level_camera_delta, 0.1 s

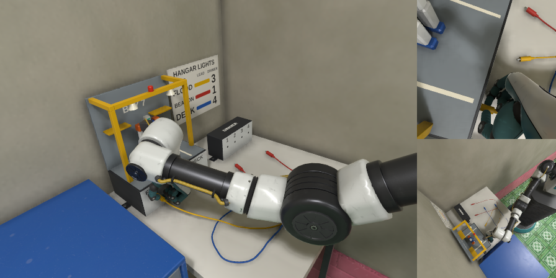R -162 462 511, -56 82 -12, 65 52 55, 0, tips 17 35 106, 19 56 107, 7 45 63, -10 43 56, -22 42 51. Base. Camera 497, -3 48 87, 100 7 0

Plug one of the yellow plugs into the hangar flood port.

R502500498500500500499t504516490i503484489m500500500r499500500l500500500 B500500500
